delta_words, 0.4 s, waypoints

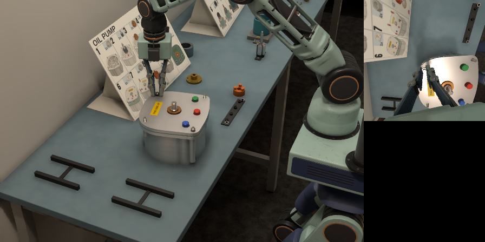R -87 946 1471, 0 100 0, 100 0 -5, 12. Base. Camera 1101, -1 59 81, 100 1 0

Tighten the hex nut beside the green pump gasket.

R right 1 near 1 ccw 1 open 15 B500500500
